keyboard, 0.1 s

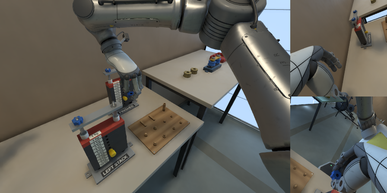R -49 253 372, 0 100 0, 68 0 -73, 20, tips 16 32 134, 26 68 135, 6 68 135, -11 46 60. L -500 199 305, 1 100 -1, -24 0 -97, 62, tips 12 -12 134, 26 -90 135, 7 -90 135, -11 -43 71. Base. Head -11 36. Camera 572, 0 59 81, 100 0 0

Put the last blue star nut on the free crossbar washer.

R> a14 r3 s8 q4 x15 L> x1
